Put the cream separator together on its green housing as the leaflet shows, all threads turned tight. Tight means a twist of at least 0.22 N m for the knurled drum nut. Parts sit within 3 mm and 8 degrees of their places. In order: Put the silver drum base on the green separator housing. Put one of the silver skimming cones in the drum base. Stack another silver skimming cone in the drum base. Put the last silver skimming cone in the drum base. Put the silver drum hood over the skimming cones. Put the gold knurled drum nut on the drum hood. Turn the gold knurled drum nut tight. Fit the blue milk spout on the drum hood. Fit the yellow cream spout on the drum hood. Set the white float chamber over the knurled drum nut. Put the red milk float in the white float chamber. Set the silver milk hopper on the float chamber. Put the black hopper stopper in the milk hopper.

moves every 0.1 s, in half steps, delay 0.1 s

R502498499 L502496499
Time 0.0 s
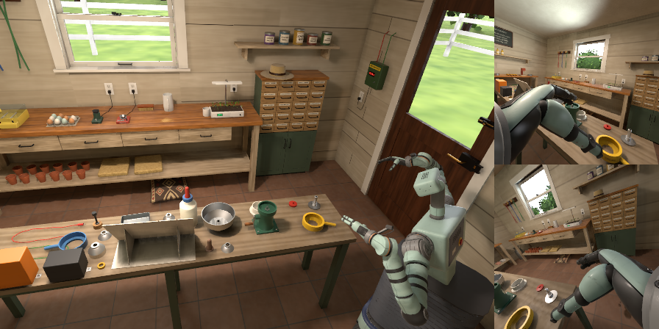C533 R719731615416548474474506596081t513490603i518589604m503590605e816748636 L635738497509550586590532472081t513510603i518411604m503411605e682778412

R503494498 L503494498
R505484497e508484495 L505486497e504484495
R505474497501500502500e516468488 L505476497501500502500e508470490
R507466496e519460486 L507466496e508458490
R507460496e516454485 L505460497e505452490
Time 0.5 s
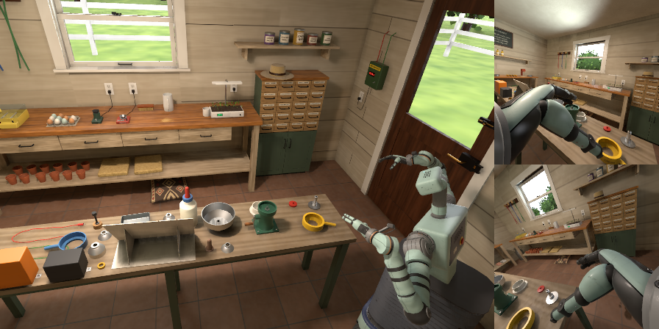C533 R720727615416548474474506596081t513490603i518589604m503590605e818744635 L636734496509550586590533472081t513510603i518411604m503411605e683775410

R503452498e515446483 L503452498e506442487
R502448499e514444484 L503448498500500500500e504436488
R503444501e509442485 L502442499e500434488
R503446501e509448487 L502446499e501438490
R503452501501500502500e509450487 L502450499e501444490
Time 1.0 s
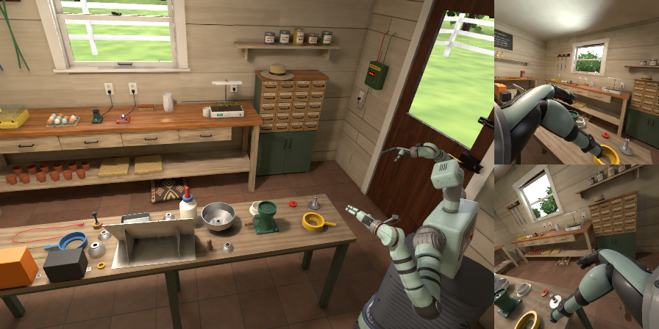C533 R720713614416548474474506596081t513490603i518589604m503590605e822728630 L636720496509549586590533471081t513510603i518411604m503411605e684759407

R502454499e509452487 L503454501e502446492
R502456499e507452489 L503456501e502448492
R503452501e507450489 L502452499e502446492
R503454501e505450490 L502452499e500444493
R503456501e505452490 L502454499e500448493
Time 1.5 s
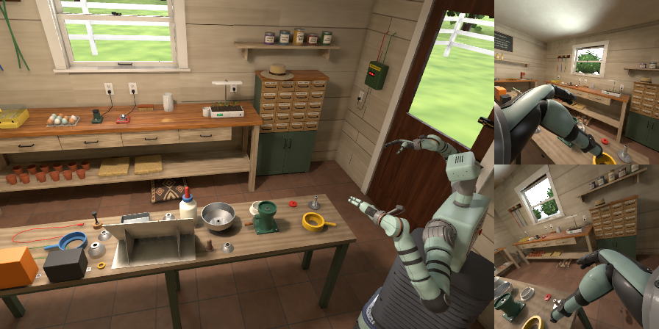C533 R720700614416548474474505596081t513490603i518589604m503590605e824714626 L636707496509549587590533471081t513510603i518411604m503411605e685743405

R503456501e504452491 L502454499e500448493
R503454501e504452491 L503454501e500448493
R503456501e504454491 L503456501e501448494
R503456501e502454492 L502456499e501450494
R502456499e502454492 L500456500e500450496
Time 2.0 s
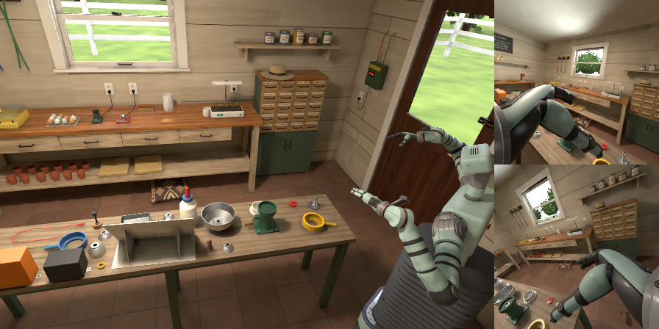C533 R720688614416548474474505596081t513490603i518589604m503590605e826701624 L636695496509549587590533472081t513510603i518411604m503411605e685729403

R502456499499500498500e502452492 L501454502e498450497
R501456502e502452492 L503454501e498450497
R501462502e501460494 L502460499e500458496
R503462501e501462494 L503460501e499458498
R503456501e503456493 L503456501e501452497
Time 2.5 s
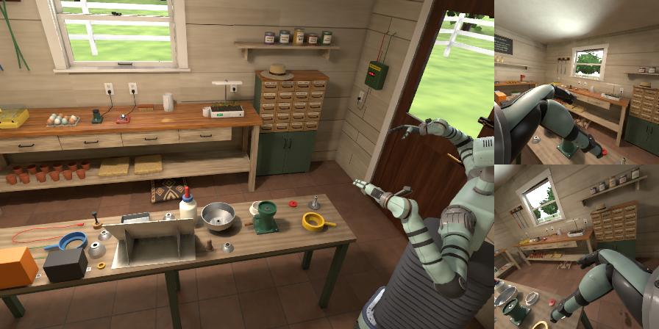C533 R719677614416548474474506596081t513490603i518589604m503590605e827689621 L636684496509549586590533472081t513510603i518411604m503411605e685716402

R503454501e503452493 L502454499e499452498
R503456501e503452493 L502454499e499452498
R502462499e504456495 L503462501e501456497
R502472499e504462495 L503470501499500498500e501464497
R503480501e503474498 L503478501e499474498
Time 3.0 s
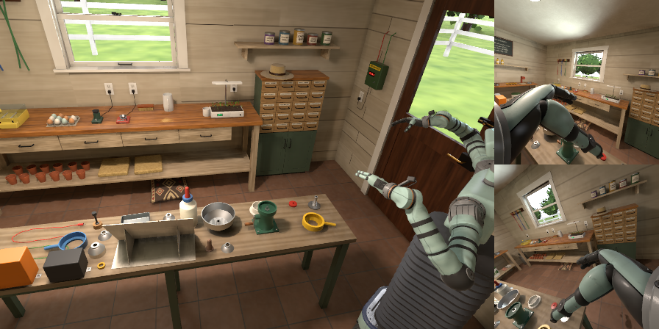C533 R719666615416548474474506596081t513490603i518589604m503590605e828676620 L636673497509549586590533472081t513510603i518411604m503411605e685703401

R503488501e502486499 L501486502e497490499
hold
R503496501
hold
hold
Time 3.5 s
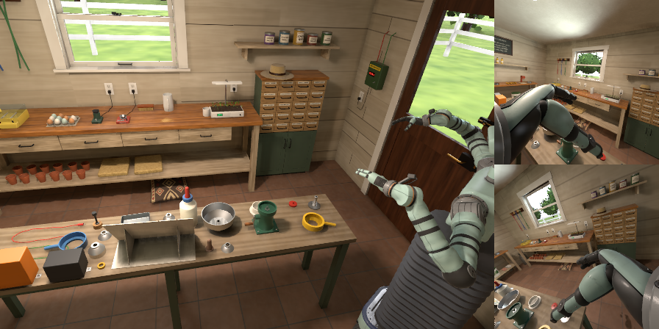C533 R719665615416548474474506596081t513490603i518589604m503590605e829673619 L635671497510550586590532471081t513510603i518411604m503411605e685700401

hold
R503496498497500499500
R500498493494500502500
R495500484485496507500e496502500
R487502472473492510500e499506503
R484504460458490512500e493512504
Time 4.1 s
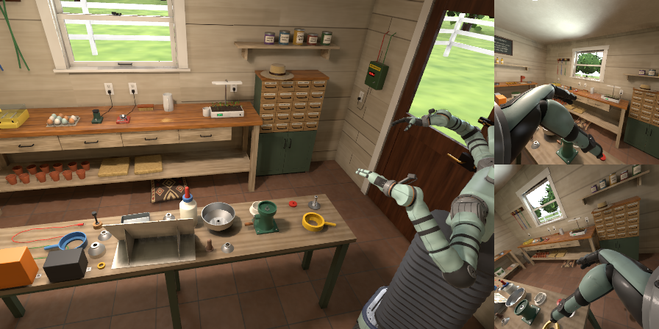C533 R718665612415543468472514595081t513490603i518589604m503590605e828673619 L635671497510550586590532471081t513510603i518411604m503411605e685700401

R481506451444488516500e490514504
R480504442431488518500e492520505
R481498436416486517500e489520505
R485492434401486515500e489524505
R488484436385486513500e487528506
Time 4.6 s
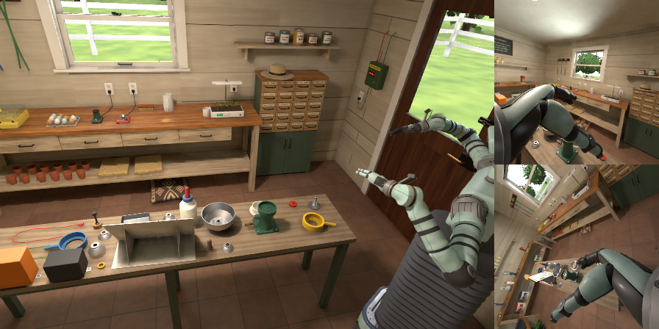C533 R712665596417500444456562565081t513490603i518589604m503590605e825677621 L635671497510550586590532471081t513510603i518411604m503411605e685700401

R491476444372486510500e489530505
R492470458358486504500e484538505
R495468477347486497500e486540504
R496472498338484494500e488546503
R494478520331484491500
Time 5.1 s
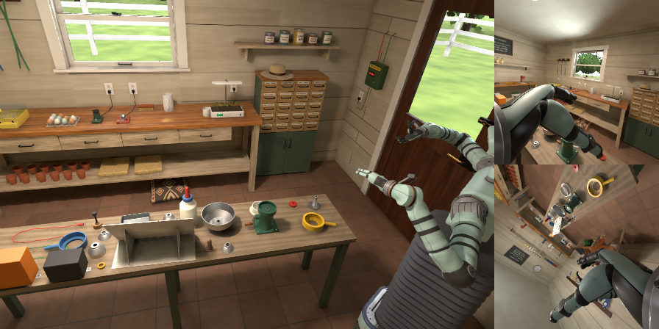C533 R708657587423439483452574452081t513490603i518589604m503590605e822686622 L635671497510550586590532471081t513510603i518411604m503411605e685700401

R491492539326482487500
R491512553323482486500e487554499
R489534566324484488500e488554496
R489556569327488491500e490550495
R492574566333494494500e490548492
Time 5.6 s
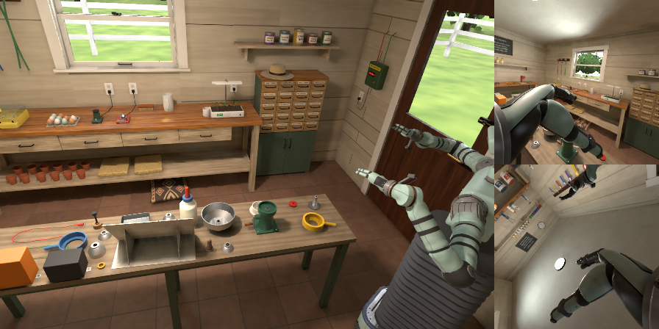C533 R705662602413487548467443425081t513490603i518589604m503590605e818698622 L635671497510550586590532471081t513510603i518411604m503411605e685700401

R495592560340500497500e492546491
R501604551350508498500e494542490
R508612540361516497500e494540490
R514614526376522498500e494538490
R520612516391528495500e494536490
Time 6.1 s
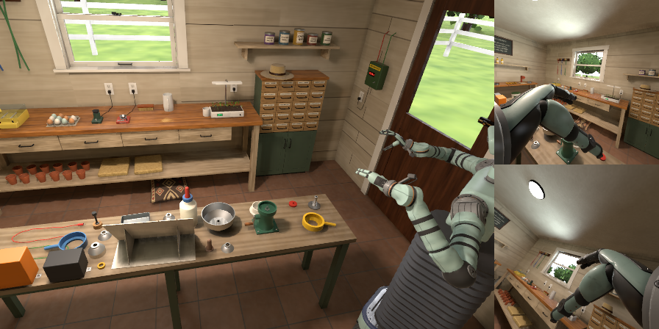C533 R704693616415548522467419548081t513490603i518589604m503590605e817710619 L635671497510550586590532471081t513510603i518411604m503411605e685700401

R523604507404530494500e495532489
R525592498419528492500e495526489
R526578493434526492500e496522490
R525566491448524493500e497520492
R521550492460520492500e497514495
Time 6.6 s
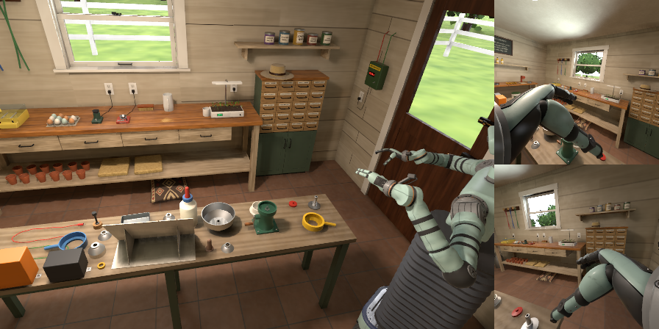C533 R710720615420560499484481597081t513490603i518589604m503590605e816719616 L635671497510550586590532471081t513510603i518411604m503411605e685700401

R517534494471516492500e495510496
R514520496485510495500e496506498
R508506497493504497500
hold
R502496499500500500500
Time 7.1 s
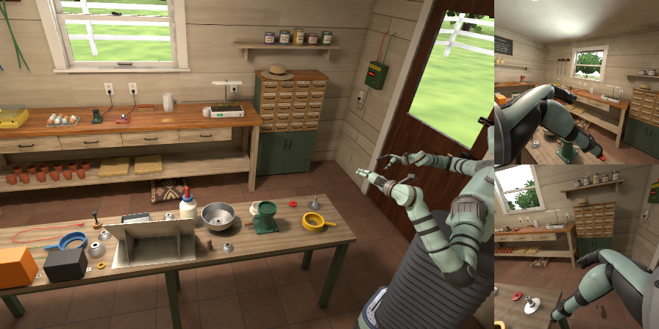C533 R713727614422563495494500600081t513490603i518589604m503590605e816722615 L635671497510550586590532471081t513510603i518411604m503411605e684700401

hold
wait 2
R504496500
R507494500
hold
hold
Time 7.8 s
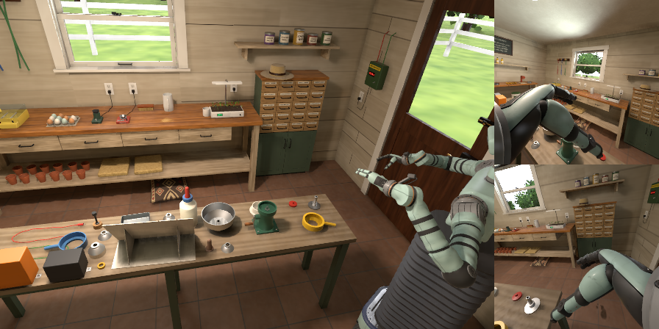C533 R713727614422563495494500600081t513490603i518589604m503590605e816721615 L635671497510550586590532471081t513510603i518411604m503411605e684700401

hold
B501499501
B503496503
B506492506
B509487509
L505496508498500501500 B513481513
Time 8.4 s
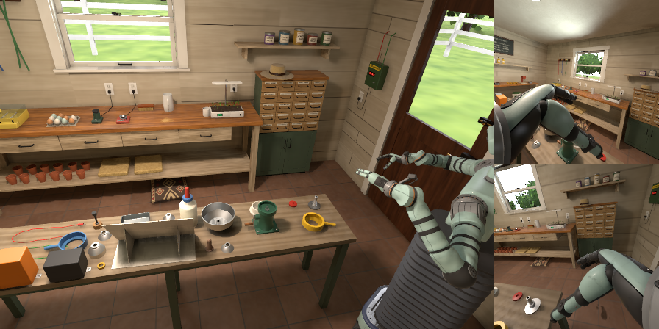C533 R712726615422563495493500600081t513490603i518589604m503590605e815721618 L636671497509549587591532472081t513510603i518411604m503411605e686700402

B517477516
B520473519
B523469522
B526465525
B529461528
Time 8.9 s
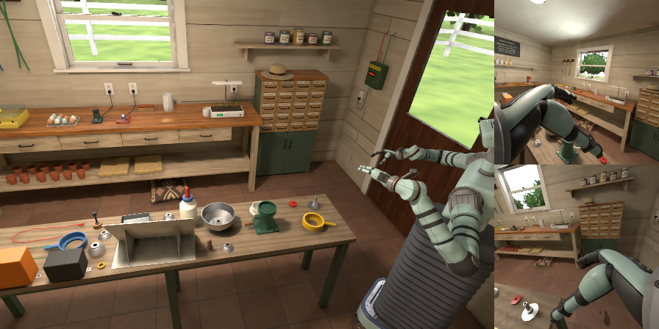C533 R709726627423563490487500599081t513490603i518589604m503590605e811721637 L640671505503550587592532478081t513510603i518411604m503411605e696699413

B532458531
B534455533
B536452535
B539450536
B540448538
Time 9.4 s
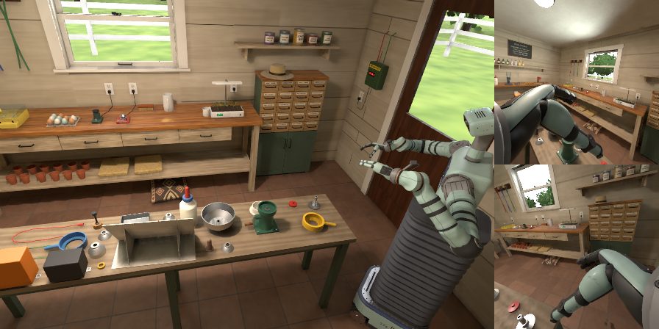C533 R698726648425563480475500597081t513490603i518589604m503590605e799721670 L645671518492550586594533490081t513510603i518411604m503411605e712700434

B541446539
B542445540
B543444541
B544443541
B544443541
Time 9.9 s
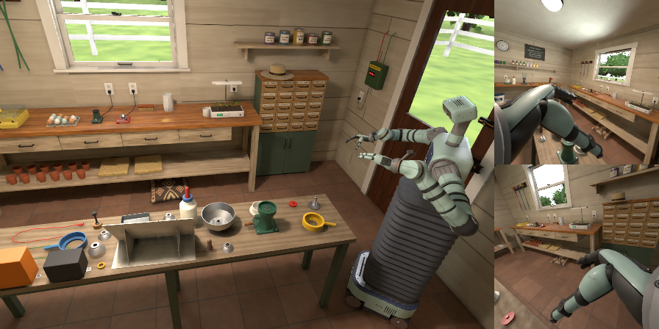C533 R682727672428563469460500592081t513490603i518589604m503590605e778721709 L649671536479550584594532504081t513510603i518411604m503411605e728700463

B544443542
B543444541
B542445540
B542446539
B540447538
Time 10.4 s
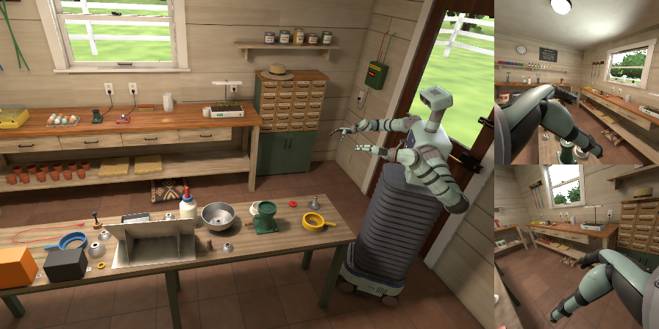C533 R661727695434563458446500584081t513490603i518589604m503590605e750721746 L651671555466550580593532519081t513510603i518411604m503411605e740700495

B538450536
B536452535
B534455533
B532458530
L504498495 B529462527
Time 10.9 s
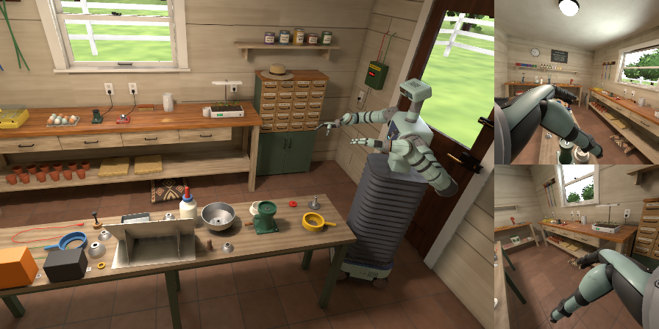C533 R640727712441563449435500576081t513490603i518589604m503590605e722721775 L649671572455550574589532532081t513510603i518411604m503411605e747700525

R502496496 B526465525
B523469523
B520473519
B517478516
B513482513
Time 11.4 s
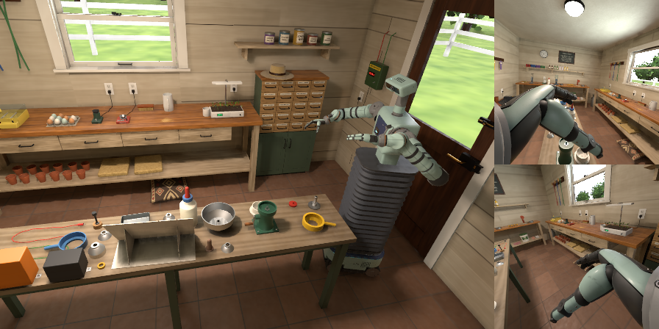C533 R625727722446563444428500569081t513490603i518589604m503590605e700721792 L647671583449550570586532540081t513510603i518411604m503411605e748700545

B509487510
B506491506
hold
B503497503
B508493507
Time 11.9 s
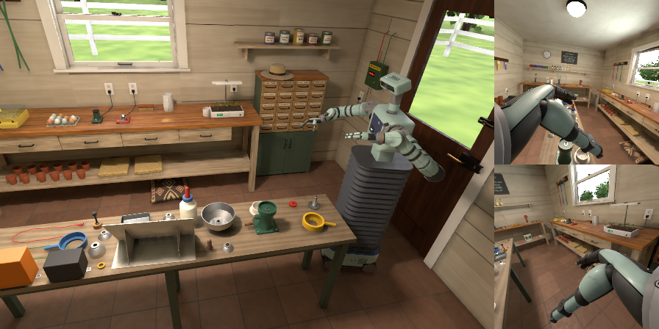C533 R620727725448563442426500567081t513490603i518589604m503590605e692721797 L646671587446550568584532543081t513510603i518411604m503411605e749700552

B515488511
B521482516
B527476522
B533471526
B539467530
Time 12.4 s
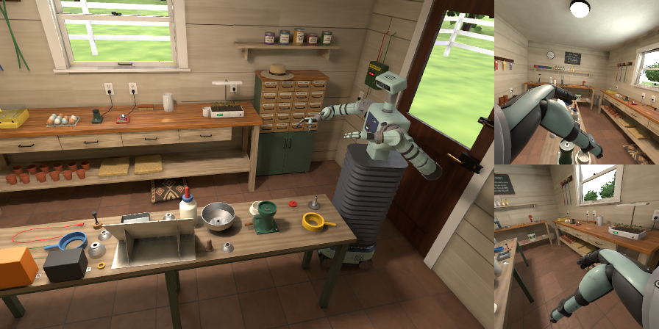C533 R610726726451563440422500563081t513490603i518589604m503590605e678721803 L644671589443550565582533547081t513510603i518411604m503411605e747699561

B543464534
B546461536
B549459538
B551457540
B552456541
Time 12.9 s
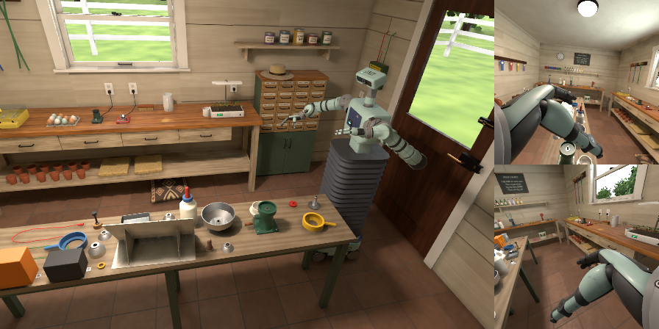C533 R582726729459563434415500552081t513490603i518589604m503590605e639721814 L633671598435550557575532557081t513510603i518411604m503411605e739700584

B552456541
B552457540
B550458539
B547460537
B544463534
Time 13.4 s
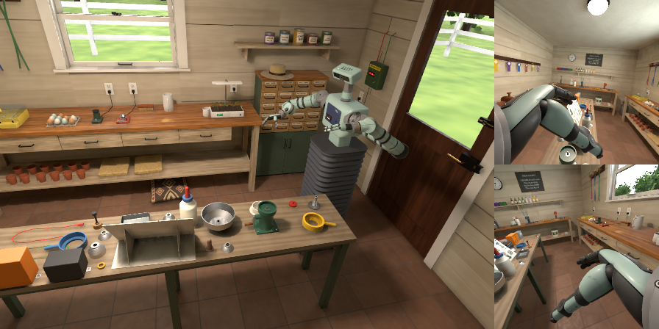C533 R548727729470563428408500538081t513490603i518589604m503590605e592721821 L619671608427550546565532568081t513510603i518411604m503411605e727700609

B540467531
B535471528
B529475523
B523480518
B517485513
